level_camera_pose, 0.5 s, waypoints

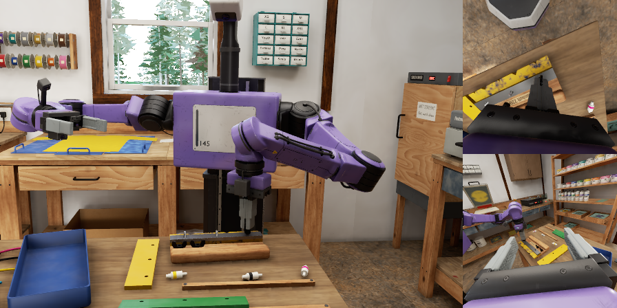R -344 139 977, 88 7 -48, -47 -5 -88, 94. L 47 356 934, 0 100 0, 89 0 -46, 3. Camera 413, 0 20 98, 100 -2 0
R414535494588507452453495412094 L512589484500600500589500454003

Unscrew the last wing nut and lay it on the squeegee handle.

L512589484500600500498500400043
